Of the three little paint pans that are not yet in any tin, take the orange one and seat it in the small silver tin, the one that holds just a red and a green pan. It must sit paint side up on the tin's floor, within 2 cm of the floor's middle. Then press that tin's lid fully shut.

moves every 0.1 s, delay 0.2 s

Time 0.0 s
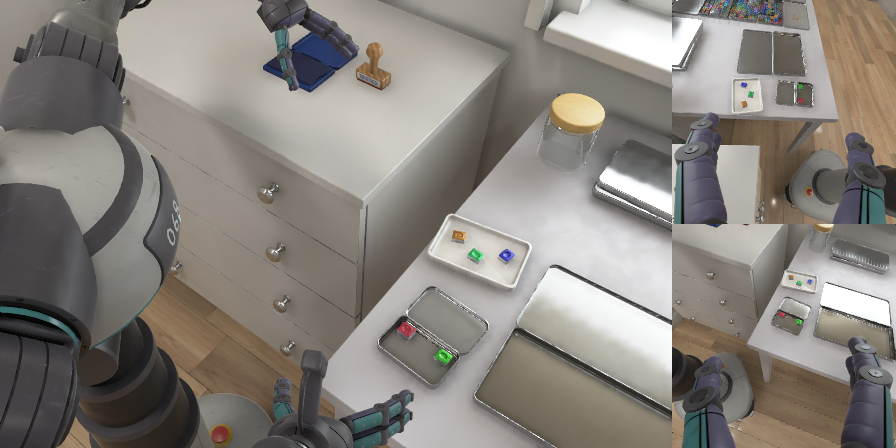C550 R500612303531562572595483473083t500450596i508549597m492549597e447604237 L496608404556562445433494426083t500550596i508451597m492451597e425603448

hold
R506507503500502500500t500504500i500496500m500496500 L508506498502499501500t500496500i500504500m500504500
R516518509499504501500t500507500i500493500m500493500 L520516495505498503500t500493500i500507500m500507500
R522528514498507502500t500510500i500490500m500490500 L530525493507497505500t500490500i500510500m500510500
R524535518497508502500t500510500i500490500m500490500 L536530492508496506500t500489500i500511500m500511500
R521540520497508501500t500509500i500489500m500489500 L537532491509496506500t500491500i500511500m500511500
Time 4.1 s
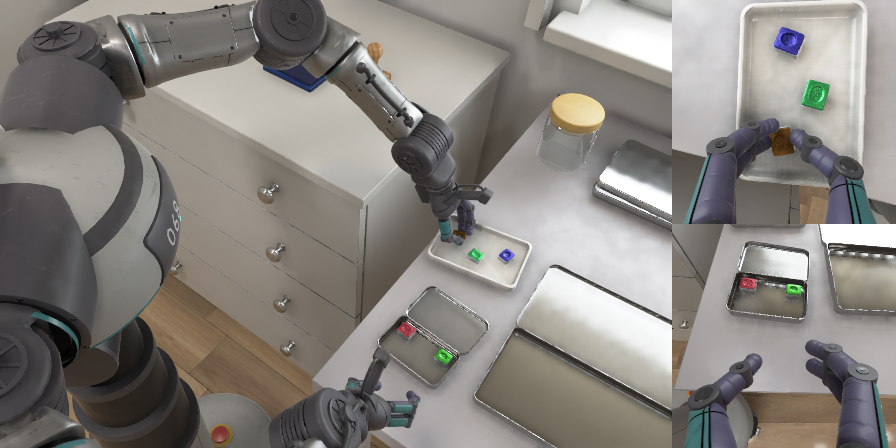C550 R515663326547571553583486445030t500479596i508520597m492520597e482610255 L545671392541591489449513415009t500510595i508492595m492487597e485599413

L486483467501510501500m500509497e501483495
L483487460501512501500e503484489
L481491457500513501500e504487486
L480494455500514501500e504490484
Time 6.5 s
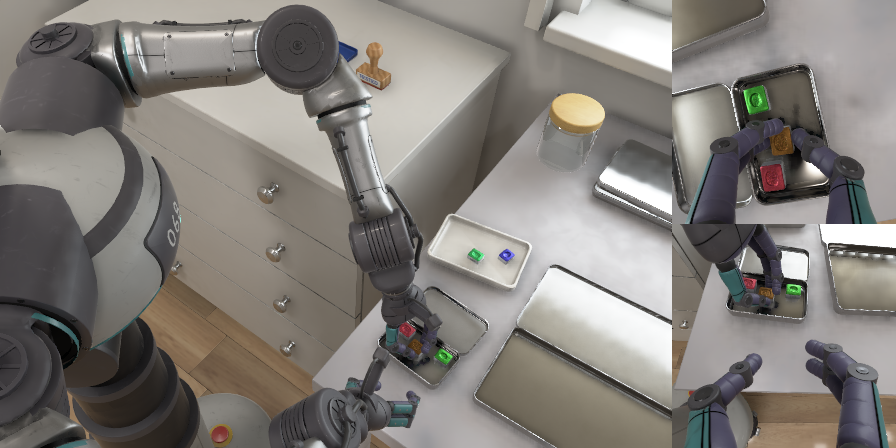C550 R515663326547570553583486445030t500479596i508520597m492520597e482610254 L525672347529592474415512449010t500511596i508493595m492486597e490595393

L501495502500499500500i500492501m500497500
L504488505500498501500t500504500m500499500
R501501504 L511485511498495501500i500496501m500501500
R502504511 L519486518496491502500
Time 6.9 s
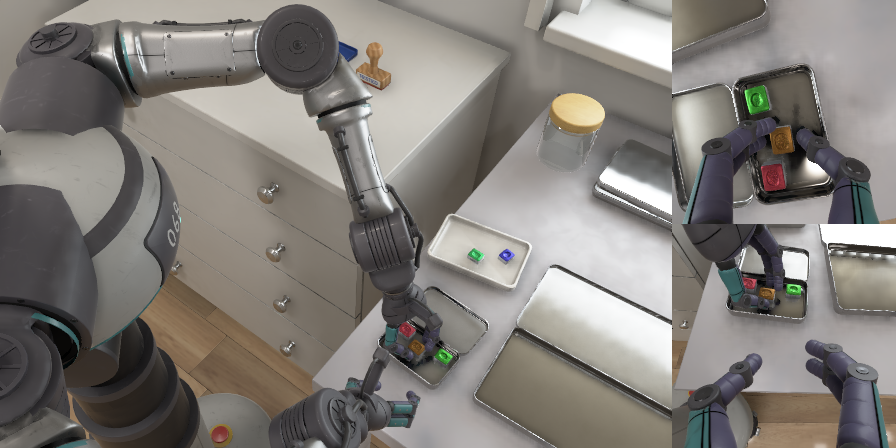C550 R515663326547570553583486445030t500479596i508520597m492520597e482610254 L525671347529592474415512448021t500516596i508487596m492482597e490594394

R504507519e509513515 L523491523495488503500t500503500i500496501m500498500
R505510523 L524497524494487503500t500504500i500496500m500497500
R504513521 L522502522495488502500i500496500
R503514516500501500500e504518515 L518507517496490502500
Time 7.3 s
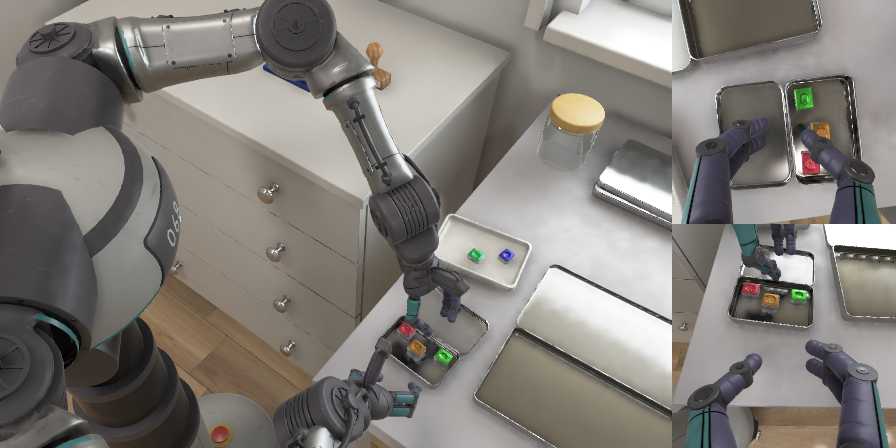C550 R516665332547571553583486445030t500479596i508520597m492520597e486614261 L534666356530591472424505436025t500519596i508483597m492482597e489596401

R502511509e500516509 L511507510497493501500
R501505504 L504503505
R500501501
L500500500
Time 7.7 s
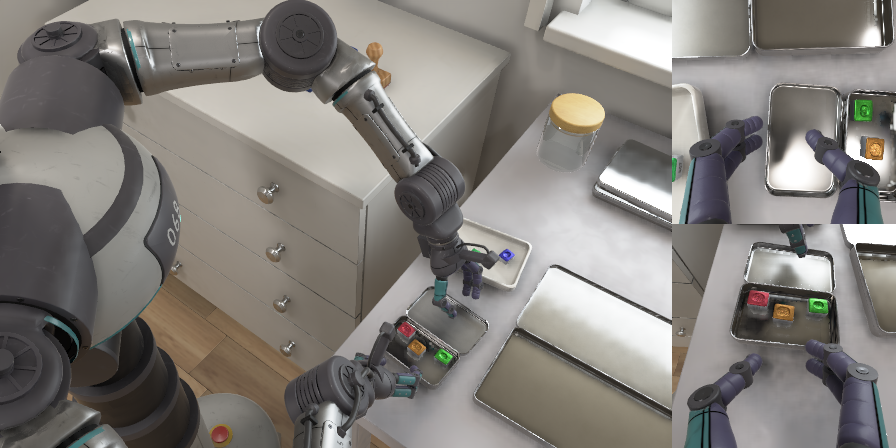C550 R517670338548571552582486445030t500479596i508520597m492520597e487620265 L540669362531591471433500426030t500521596i508480597m492480597e489601402

hold
R500502501 L500503500
R502506502 L500509500
R503507503 L499512499
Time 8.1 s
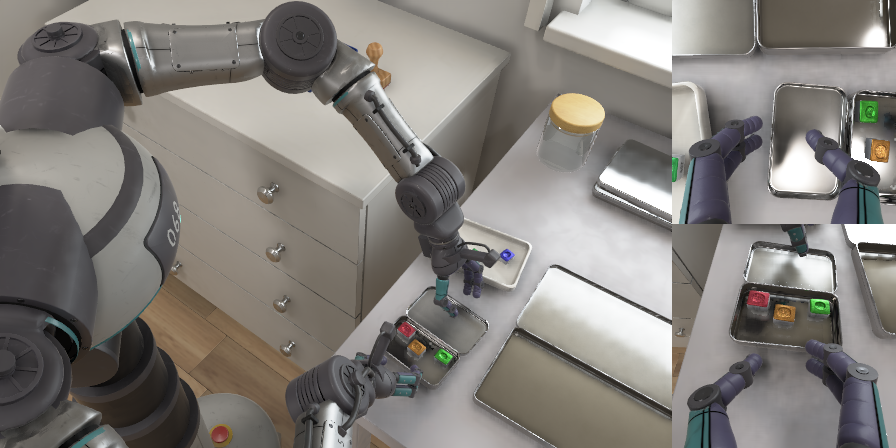C550 R517671339548571552582486445030t500479596i508520597m492520597e487620265 L541669362531591471433500426030t500521596i508480597m492480597e489601402

R502504503 L499509499
R501501502 L498504498
R501500501 L495501495
L494498494
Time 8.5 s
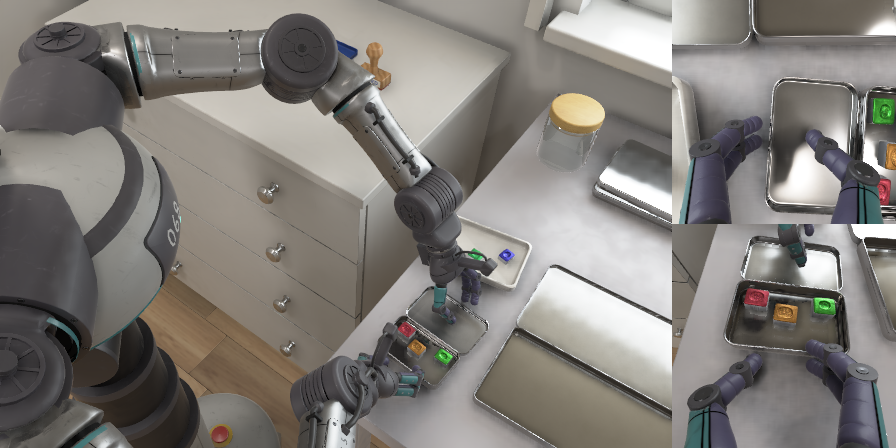C550 R518673340548571552582486445030t500479596i508520597m492520597e488622267 L540673361531591471433500426031t500521596i508480597m492479597e489604401

L496494496
L497489497m500503500e500493503
L497484496m500505499e500491504
L496482495m500506499
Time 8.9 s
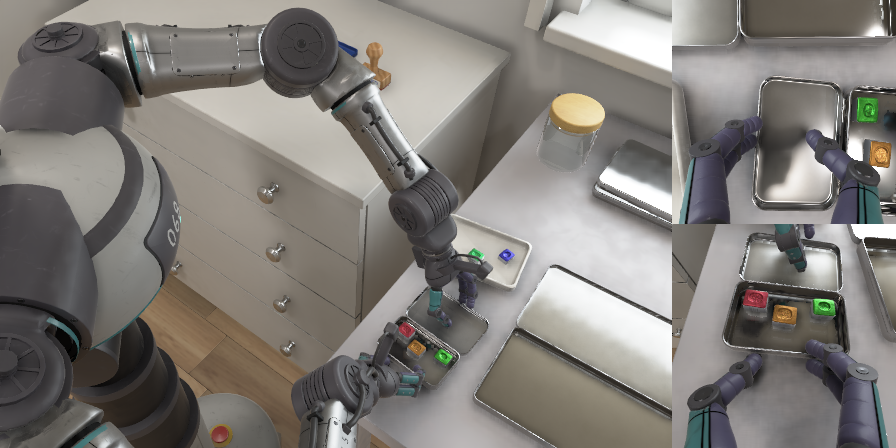C550 R519673340548571552582486445030t500479596i508520597m492520597e488621267 L538670360531591472433500426033t500521596i508479597m492475597e489601401

L494481494m500507499
L492481492m500508499
L491482490m500509499
L490485488m500509499
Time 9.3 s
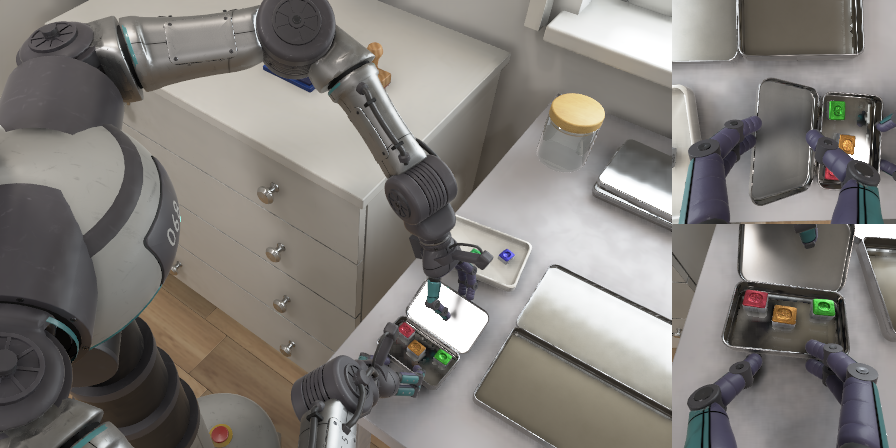C550 R519673340548571552582486445030t500479596i508520597m492520597e488621267 L536662357532591472433500426032t500521596i508479597m492476597e489593402

L489488488m500509499
Rm500501500 L490491489
L490493489m500506499
L491495490
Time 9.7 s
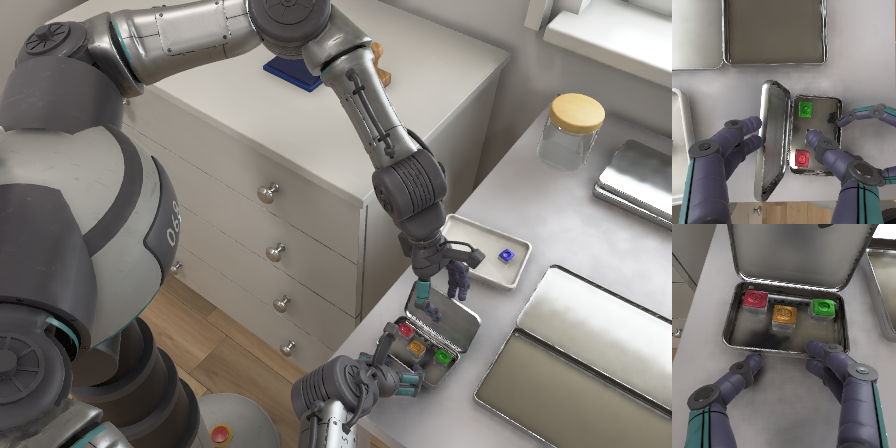C550 R519673340548571552582486445030t500479596i508520597m492520597e488621267 L532656352532591472433500426029t500521596i508479597m492483596e488587400

L492497491m500499500
L494498494m500495501
Rm500499500
Lm500496501
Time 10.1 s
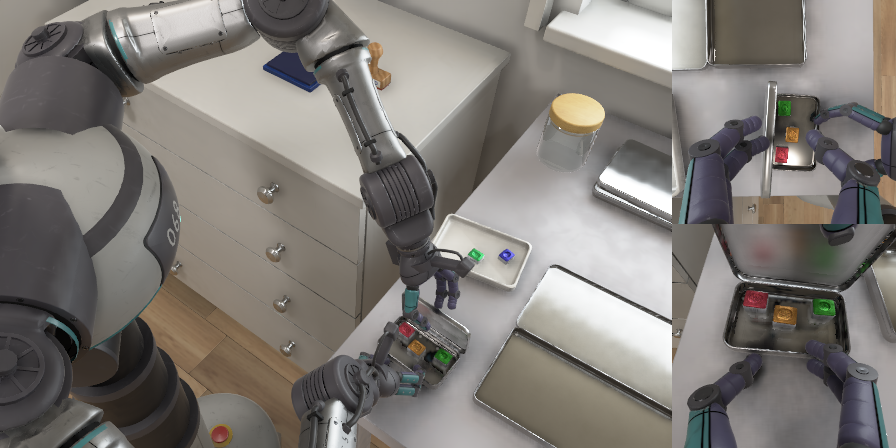C550 R519673340548571552582486445031t500479596i508520597m492521597e488621267 L528655348531591471433500426028t500521596i508479597m492484596e488584397

hold
hold
L502502502503500498500
L504505504507500495500t500499500i500501500
L503510503510500491500e501496482
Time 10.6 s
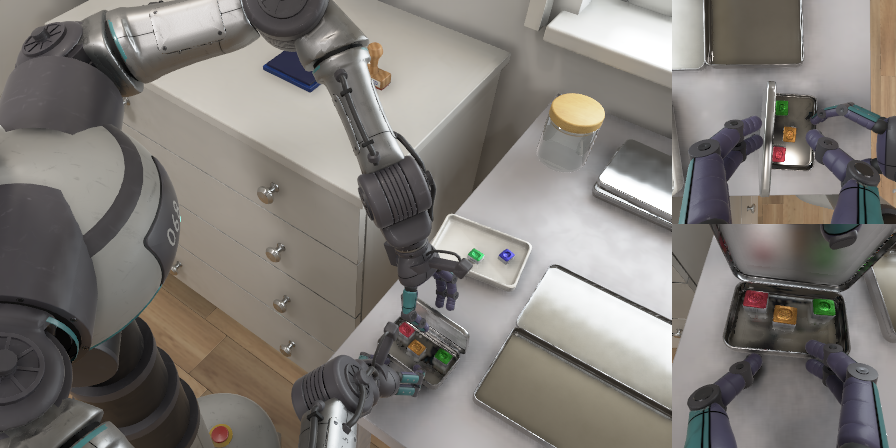C550 R519673340548571552582486445030t500479596i508520597m492520597e488621267 L528655349532591472433501426030t500521596i508479597m492480597e488583396

R499499498 L500514500512500489500t500498500i500502500m500502500e502500476
R493494489 L496514497513500488500i500501500e501501473
R488488478t500499500i500502500m500502500 L494511494513500488500t500494499i500504499m500505499e502508478
R488481469t500495500i500505500m500505500 L492507491513500488500t500498500i500501500m500502500e502512484
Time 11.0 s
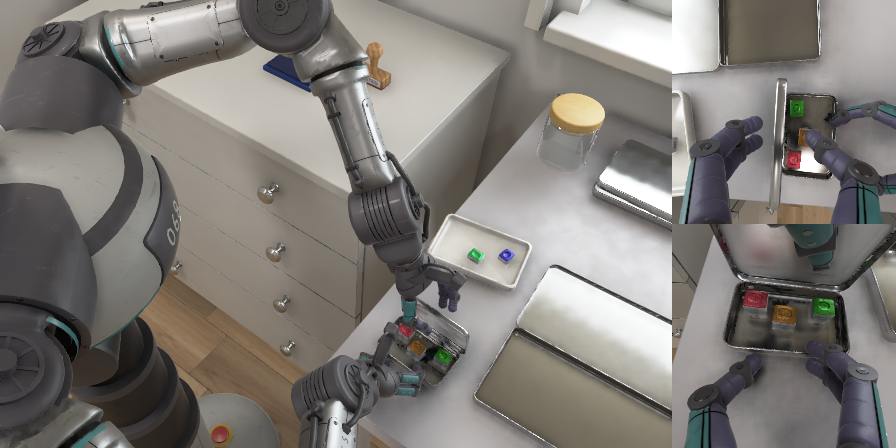C550 R518673339548571553582486445030t500479596i508520597m492520597e487621265 L529660349544589486434522428028t500520596i508480597m492481597e488583387

R492477464t500492500i500508500m500509500 L491506489512500489500t500497500i500504500m500503500e502515485
R497475463t500489500i500511500m500511500 L491508489510500491500t500496499m500503499e502518486
R500475465t500488500i500512500m500512500 L491510490508500492500t500499500i500501500m500501500e501518487
R502479471t500488500i500512500m500512500 L492510492506499495500t500499500i500501500m500501500e500516488
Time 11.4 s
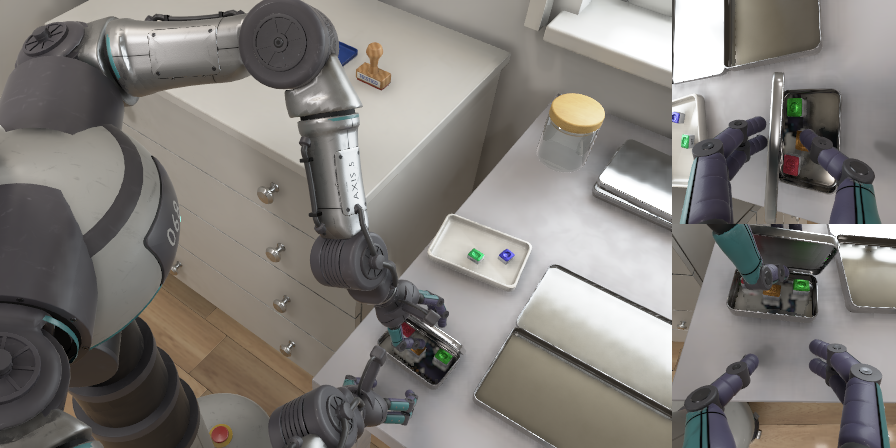C550 R514664325548571552582486445041t500473596i508526597m492526597e478611251 L526664346559581502440546434022t500516596i508483597m492484597e489589380

R503484478t500488500i500512500m500512500 L493509492t500501500i500501500e500514493
R502491488t500489500i500512500m500512500 L493508492497500502500e502514505
Rt500490500i500511499m500511499 L493507493493500505500e502513512
Rt500493499 L495506496492500507500e502510517
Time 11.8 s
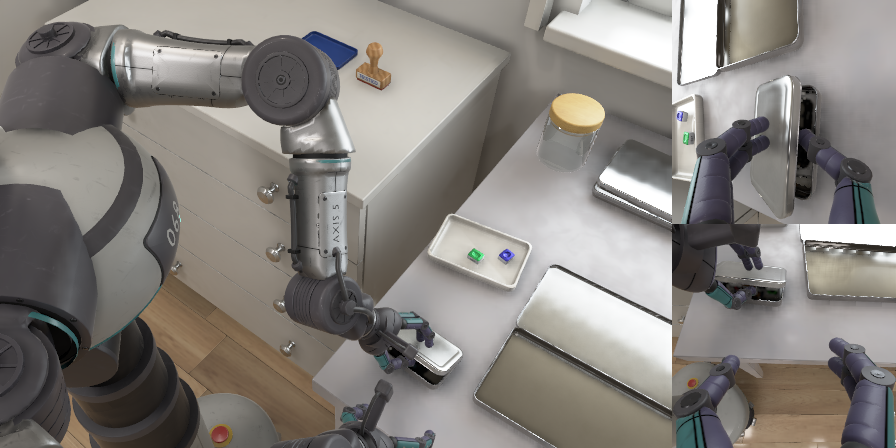C550 R514656313548570553582486445070t500459596i508540597m492540597e471604245 L523668342563577508443553437019t500515596i508485597m492485597e490596378

Rt500496500 L497505497492501507500e502507514
Rm500501500 L499504499494500505500e501506508
L500503500497500503500
L500502500
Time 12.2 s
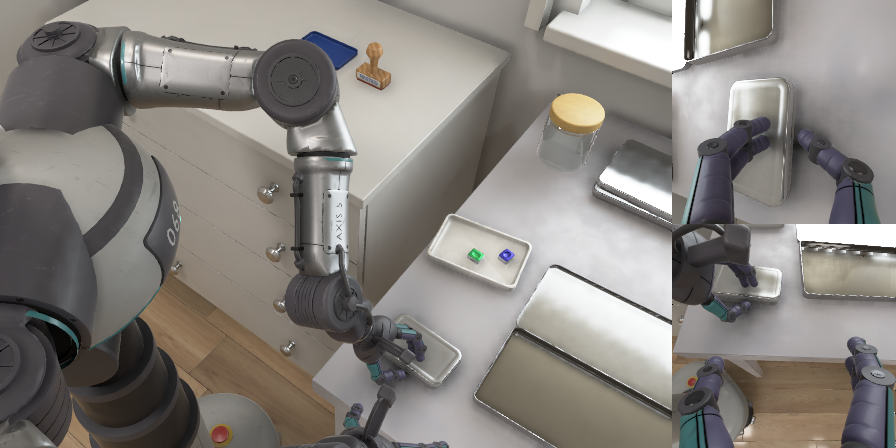C550 R514656313548571553582486445083t500450596i508549597m492549596e470605245 L521671340556583498439540432019t500516595i508485597m492485597e490600383

hold
hold
L498490502
L496477503t500503500i500497500m500498500
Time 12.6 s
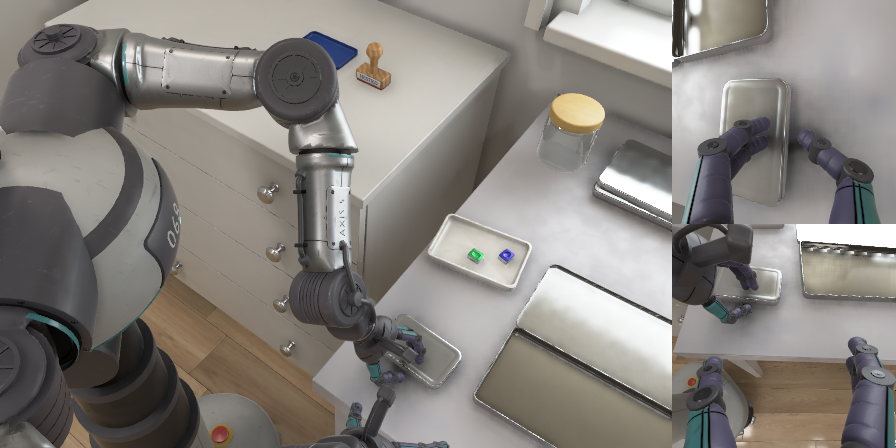C550 R514655313548571552582486445083t500450596i508549597m492549597e470605245 L521671340554584497438538431020t500516595i508485597m492484596e490600384

L490468506t500506500i500494500m500494500
L483465509t500509500i500490500m500490500
L477466511t500511500i500489500m500489500
L475469513t500512500i500488500m500488500
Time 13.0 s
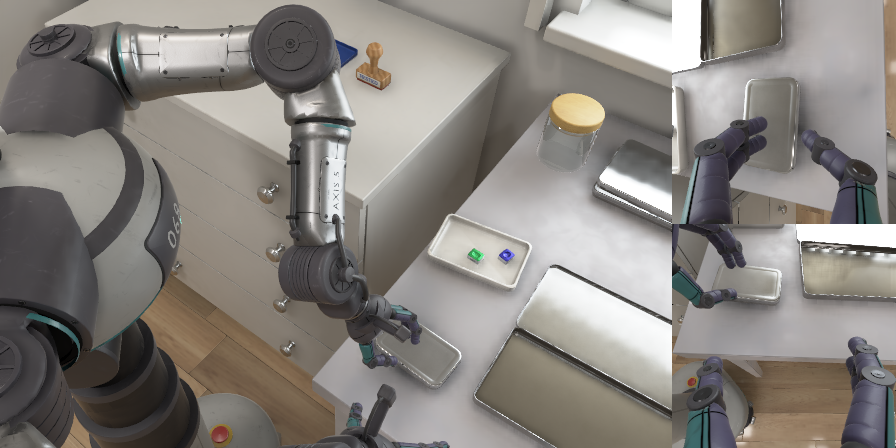C550 R514655313548571552582486445083t500450596i508549597m492549597e470605245 L516658342554584497438538431029t500521596i508480597m492480597e490589388

L476475513t500512500i500488500m500488500
L480481510t500512500i500488500m500488500
L489490506t500512500i500488500m500488500
Lt500511501i500488500m500488500
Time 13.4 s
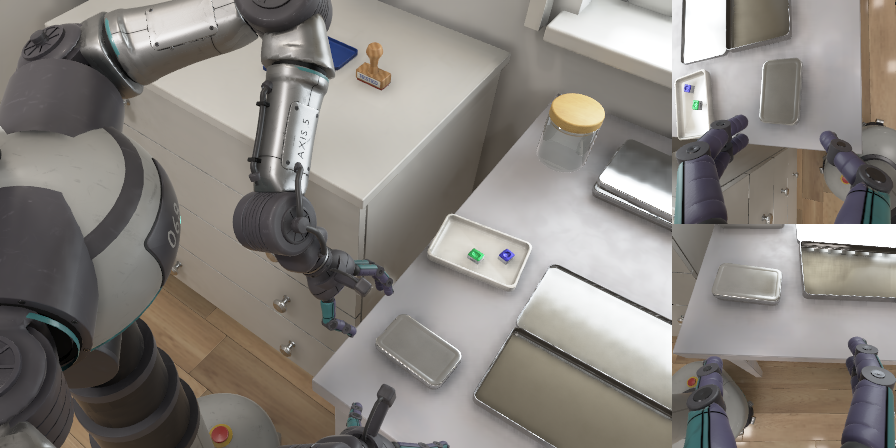C550 R514655313548571552582486445083t500450596i508549597m492549597e470605245 L506647348554584497438538431057t500535596i508466597m492466597e487579394

Lt500510501i500488500m500488500
L500500500
Lt500505500
hold
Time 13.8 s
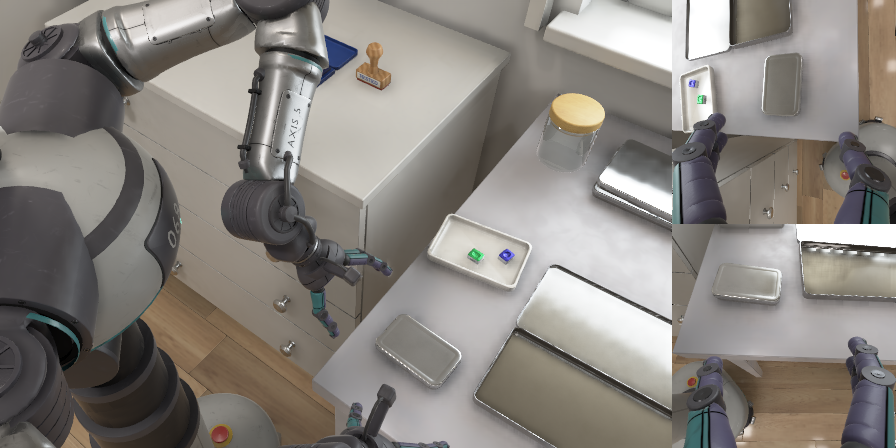C550 R514655313548571552582486445083t500450596i508549597m492549597e470605245 L505646348554584497438538431083t500548597i508451597m492452597e486579395

Lt500501499
hold
hold
hold
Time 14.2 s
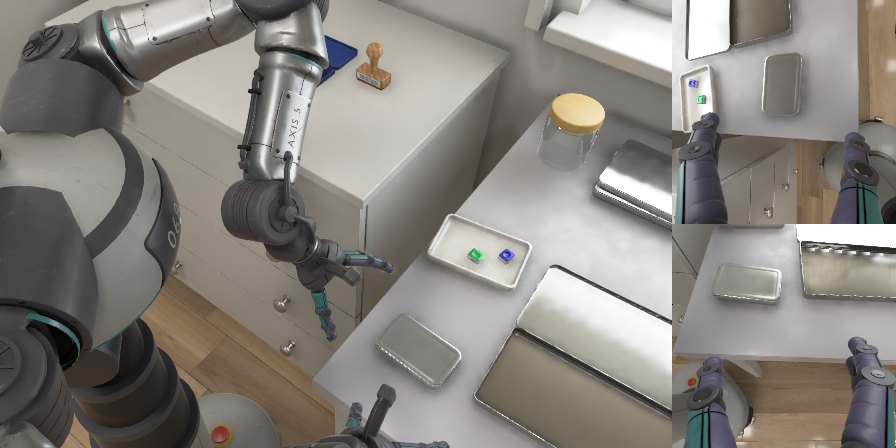C550 R514655313548571552582486445083t500450596i508549597m492549597e470605245 L505646348554584497438538431083t500549596i508451597m492451597e486578395

hold
hold
hold
hold
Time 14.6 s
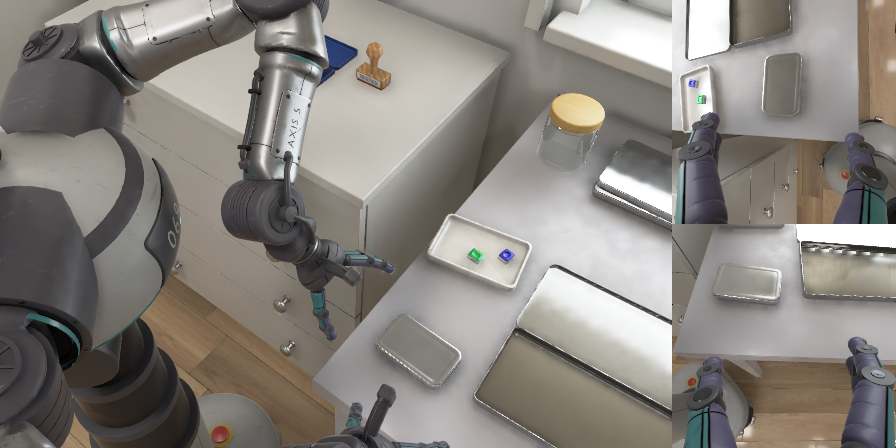C550 R514655313548571552582486445083t500450596i508549597m492549597e470605245 L505647348554584497438538431083t500550596i508451597m492451597e486579395

hold
hold
hold
hold
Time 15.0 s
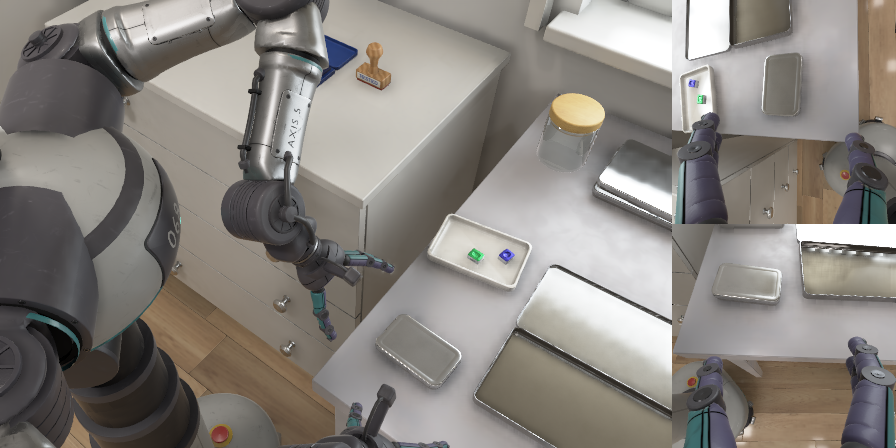C550 R514655313548571552582486445083t500450596i508549597m492549597e470605245 L505647348554584497438538431083t500550596i508451597m492451597e486579395

done
